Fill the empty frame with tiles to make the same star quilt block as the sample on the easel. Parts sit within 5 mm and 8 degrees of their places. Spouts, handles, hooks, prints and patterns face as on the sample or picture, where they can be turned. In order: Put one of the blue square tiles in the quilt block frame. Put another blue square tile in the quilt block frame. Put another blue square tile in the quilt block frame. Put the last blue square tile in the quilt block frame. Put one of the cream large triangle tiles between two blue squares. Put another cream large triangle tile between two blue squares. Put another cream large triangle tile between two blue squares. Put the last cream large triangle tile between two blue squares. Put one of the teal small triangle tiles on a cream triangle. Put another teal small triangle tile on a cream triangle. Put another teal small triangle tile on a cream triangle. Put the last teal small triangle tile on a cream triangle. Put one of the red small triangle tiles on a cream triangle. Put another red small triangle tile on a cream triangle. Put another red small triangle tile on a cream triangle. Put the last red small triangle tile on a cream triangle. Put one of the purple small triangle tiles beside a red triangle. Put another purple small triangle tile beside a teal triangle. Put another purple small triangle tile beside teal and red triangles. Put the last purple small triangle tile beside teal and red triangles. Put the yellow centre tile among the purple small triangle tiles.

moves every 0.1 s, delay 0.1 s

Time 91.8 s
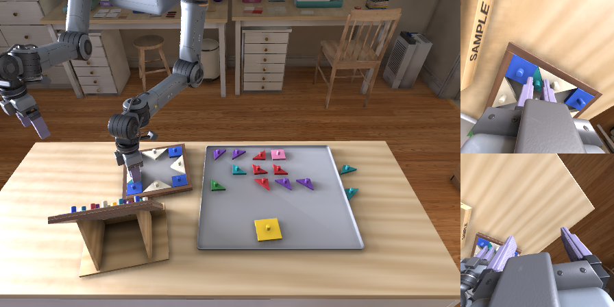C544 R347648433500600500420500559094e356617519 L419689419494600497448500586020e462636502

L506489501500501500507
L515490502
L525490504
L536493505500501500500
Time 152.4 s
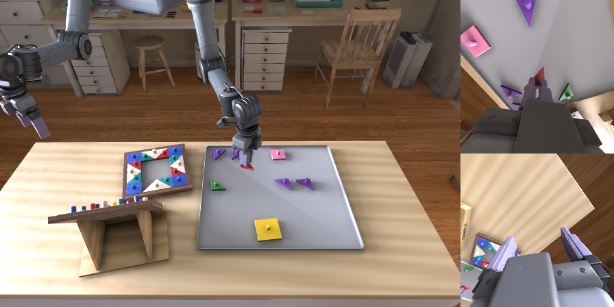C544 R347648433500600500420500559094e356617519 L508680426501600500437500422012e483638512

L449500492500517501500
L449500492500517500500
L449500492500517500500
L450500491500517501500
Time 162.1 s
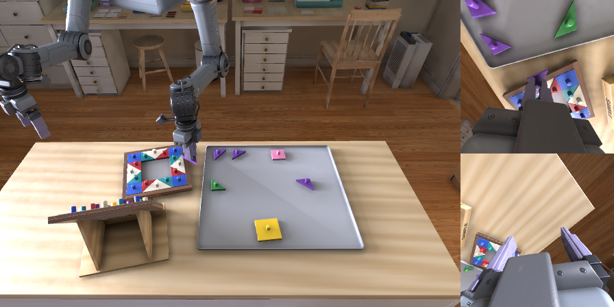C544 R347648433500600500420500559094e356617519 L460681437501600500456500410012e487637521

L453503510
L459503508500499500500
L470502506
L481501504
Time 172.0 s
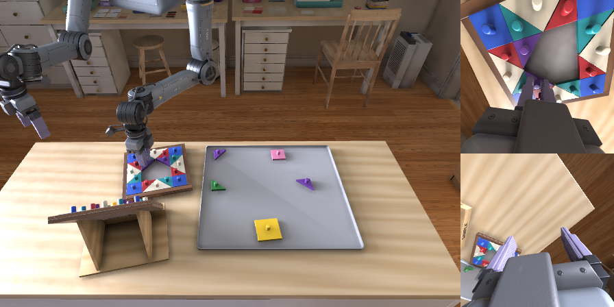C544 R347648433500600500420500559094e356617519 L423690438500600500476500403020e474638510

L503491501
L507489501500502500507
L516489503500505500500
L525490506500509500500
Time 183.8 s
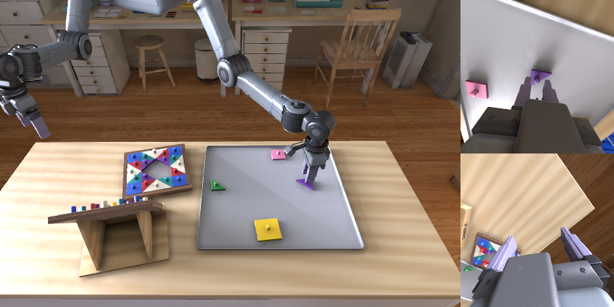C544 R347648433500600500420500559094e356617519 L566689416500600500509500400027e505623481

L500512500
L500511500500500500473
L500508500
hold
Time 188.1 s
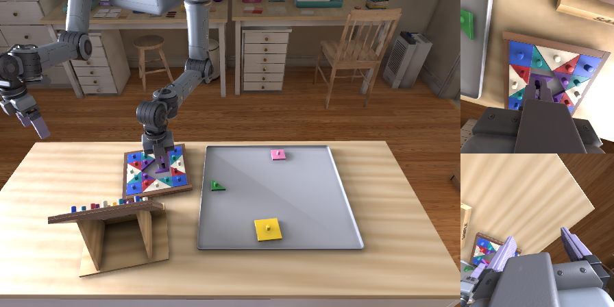C544 R347648433500600500420500559094e356617519 L443682425500600500402500478012e471638511

L501512500
L501514500
L501513500
L501510499
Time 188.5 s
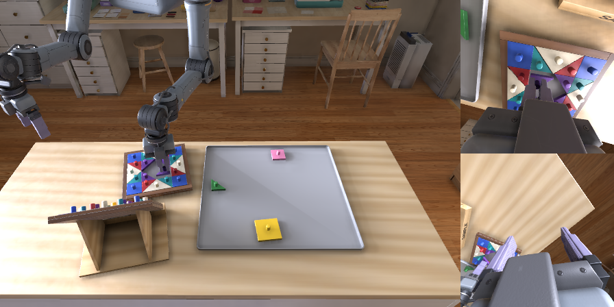C544 R347648433500600500420500559094e356617519 L443687425500600500402500478012e471638512

L502507499
L502504498
L502502499500500500510
L501501500500500500508
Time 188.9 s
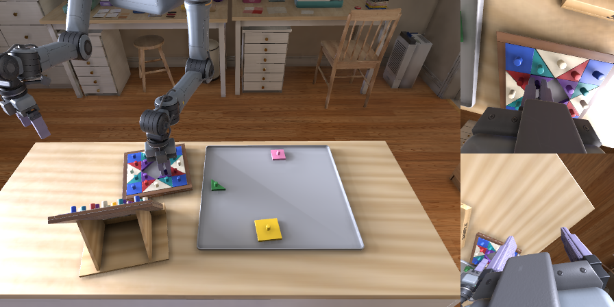C544 R347648433500600500420500559094e356617519 L444690425500600500402500478012e472638511

L501500500
hold
hold
hold
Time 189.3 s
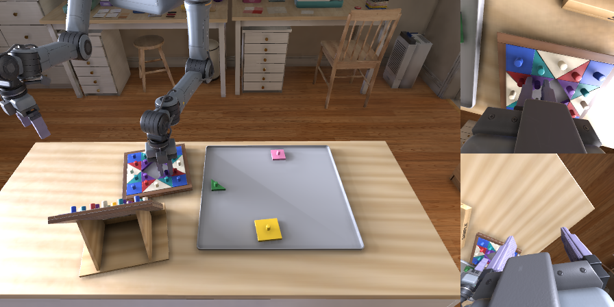C544 R347648433500600500420500559094e356617519 L445690425500600500402500478019e472638511

hold
hold
L500497500
L500493500
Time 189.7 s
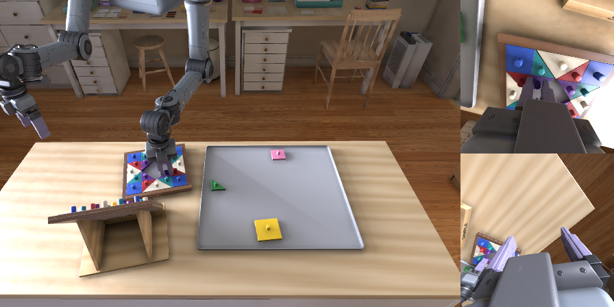C544 R347648433500600500420500559094e356617519 L444690425500600500402500478020e472638511

L502491499
L505489496500500500507
L513489491
L521490486500499500500
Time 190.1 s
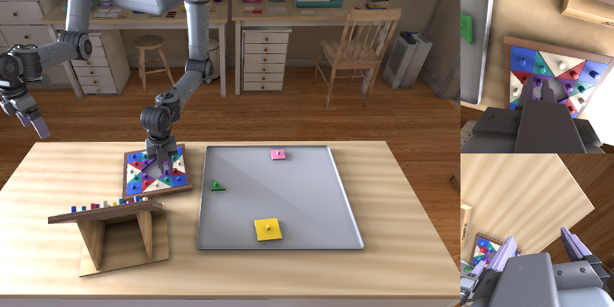C544 R347648433500600500420500559094e356617519 L447685423500600500402500478020e471638510

L530493480499499499500
L537496476498499499500
L542498473498498500500
L544499472498498499500
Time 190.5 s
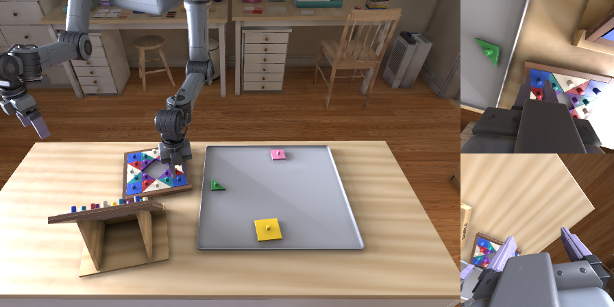C544 R347648433500600500420500559094e356617519 L465683411500600497403500475027e472637503

L544500472497498499500
L544500472497498499500
L544500472496498499500
L545499471496497498500
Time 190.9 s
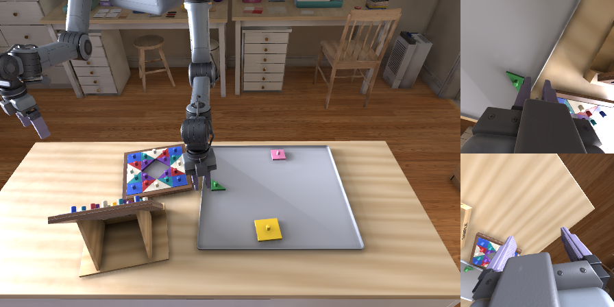C544 R347648433500600500420500559094e356617519 L483683400501600493404500473027e477635494

L544500472496497498500
L544500472496498499500
L544501472496498499500
L544503471496498498500
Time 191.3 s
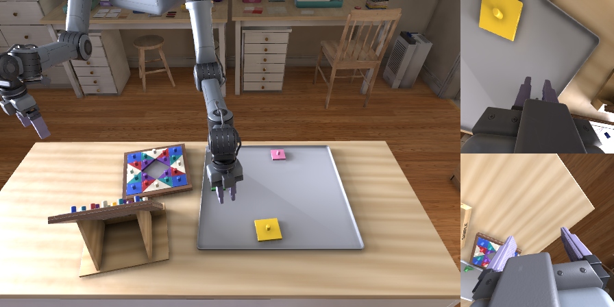C544 R347648433500600500420500559094e356617519 L502683387504599488405500469027e483630482

L543504472497498499500
L542504473498498499500
L539504475498498499500
L533504478498499499500
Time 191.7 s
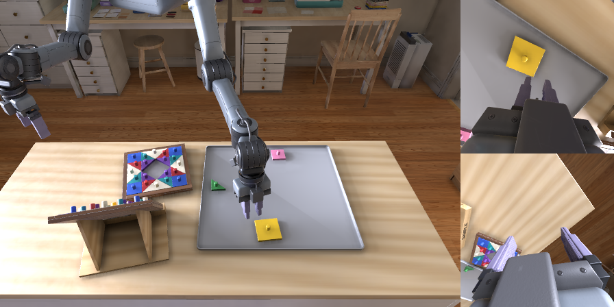C544 R347648433500600500420500559094e356617519 L521685375505599485406500466027e492620469

L524503484
L516502490
L508501496
hold
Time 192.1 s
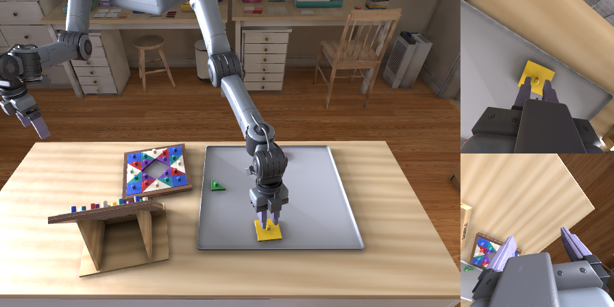C544 R347648433500600500420500559094e356617519 L529686370506599484406500466027e497612462

hold
hold
L500506500
L500511500
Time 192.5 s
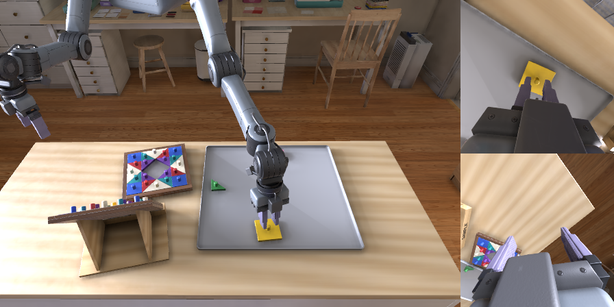C544 R347648433500600500420500559094e356617519 L529687370506598484406500466027e497612462

L499512500
L499511499499500500473
L500508500
L500504501
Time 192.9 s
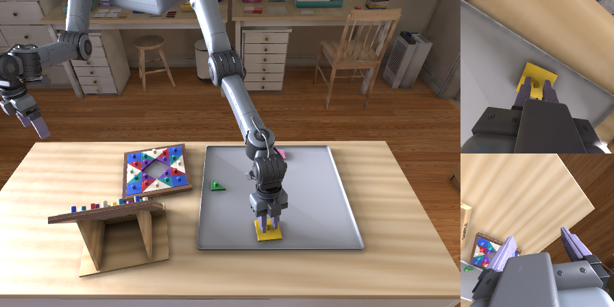C544 R347648433500600500420500559094e356617519 L529692370506598483406500466027e498611461

hold
hold
hold
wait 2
L500494500
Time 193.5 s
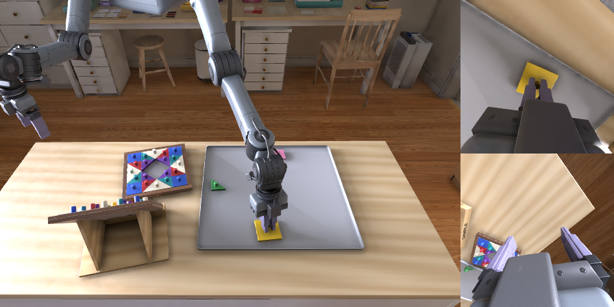C544 R347648433500600500420500559094e356617519 L529692370506598483406500466012e497611461

L499488500
L494484503
L489481507500501500500
L480482513501502500500
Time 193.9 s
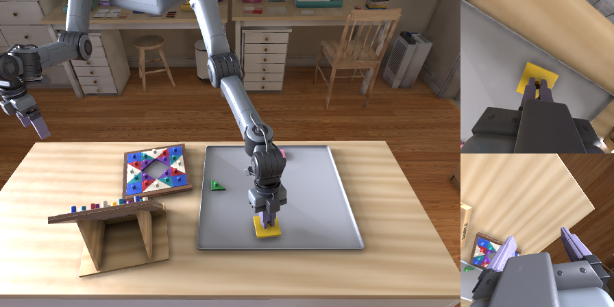C544 R347648433500600500420500559094e356617519 L526685371506598483406500467012e495616466

L473483517501504500500
L465489522500506500500
L460494526500507500500
L458498528500508500500
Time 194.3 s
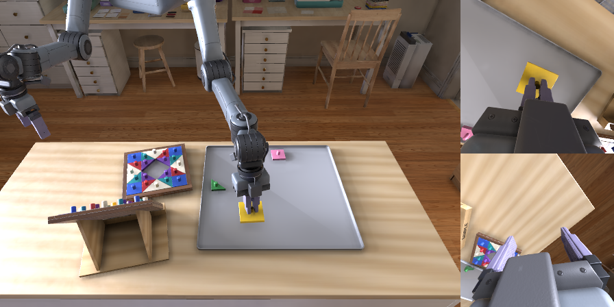C544 R347648433500600500420500559094e356617519 L509680382505598482403500476012e487627478

L457500527500509500500
L456501527501509500500
L457501527501510501500
L457500526500510501500
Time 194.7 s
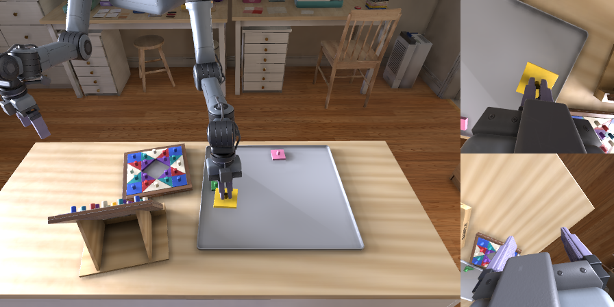C544 R347648433500600500420500559094e356617519 L492680393502598482401500489012e478634492

L457500527500510500500
L457501527500510500500
L458501526501510500500
L457500526501510500500
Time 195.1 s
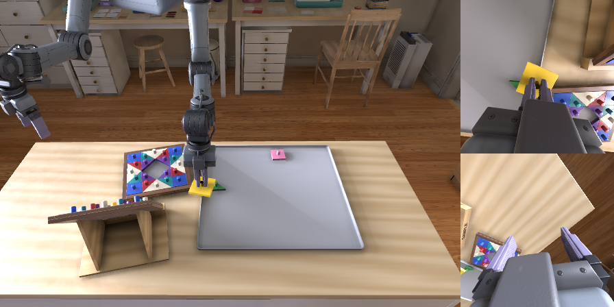C544 R347648433500600500420500559094e356617519 L473680405500598482400500504012e473637505

L457500527500510501500
L457502527500510501500
L457502527500510500500
L458502526500509500500
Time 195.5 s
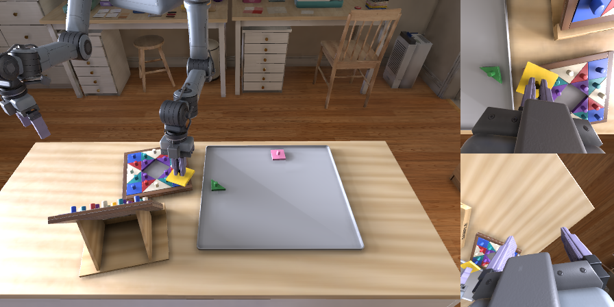C544 R347648433500600500420500559094e356617519 L454680418497598482402500519012e472638515

L459503526500508500500
L463504524501507501500
L469503520501505501500
L477502514500504500500
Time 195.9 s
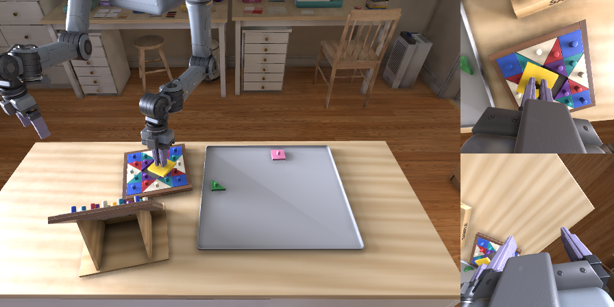C544 R347648433500600500420500559094e356617519 L438682428495598483404500529012e475639520

L485501508
L493501504500501501500
hold
hold
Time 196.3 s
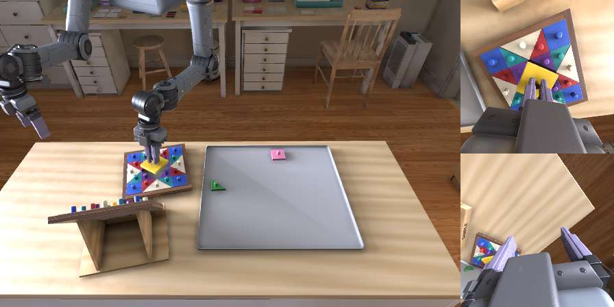C544 R347648433500600500420500559094e356617519 L433682431494598483405500532012e475638521

hold
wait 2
L500506500
L500512500
L500514500
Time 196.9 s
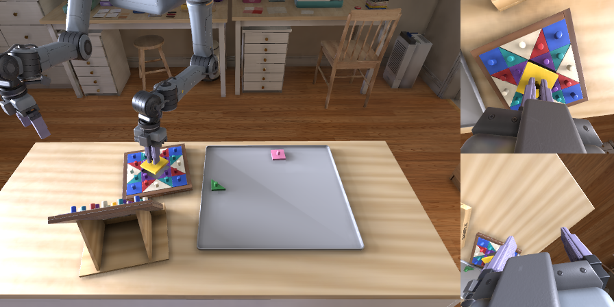C544 R347648433500600500420500559094e356617519 L434684431494598483405500532012e476638521

L500513500
L500510500
L500506500
L500503500
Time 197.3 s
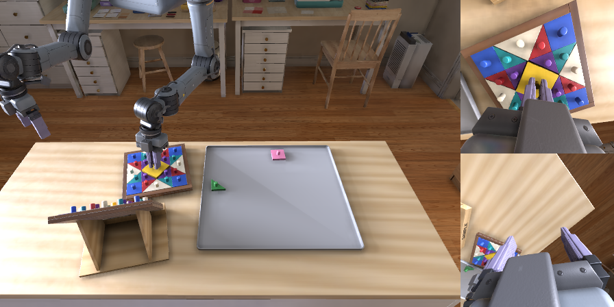C544 R347648433500600500420500559094e356617519 L434689431494598483405500532012e477638521

L500502500
hold
hold
hold
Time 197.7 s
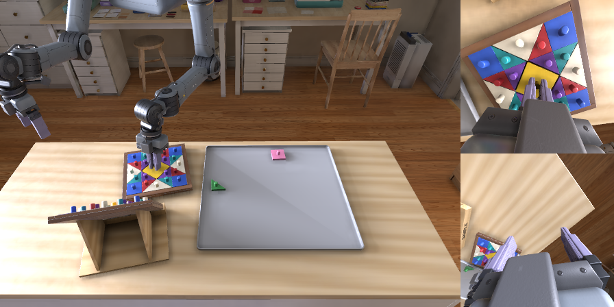C544 R347648433500600500420500559094e356617519 L434690431494598483405500532012e478638521

L500500500500500500510
L500500500500500500508
hold
hold
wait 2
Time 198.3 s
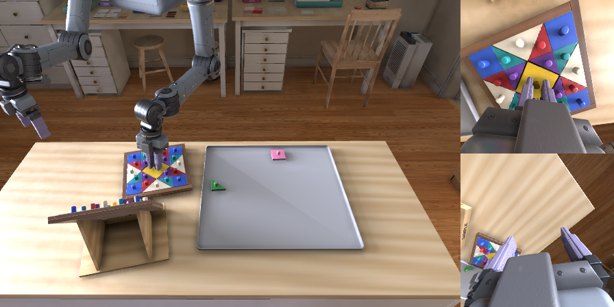C544 R347648433500600500420500559094e356617519 L434690431494598483405500532020e478638521

L500496500
L500487500
L502479501
L504473504
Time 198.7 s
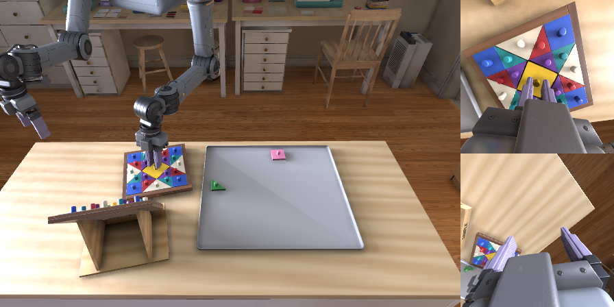C544 R347648433500600500420500559094e356617519 L434685431494598483405500532020e476638521

L505478505
L503490503
hold
Le508500497
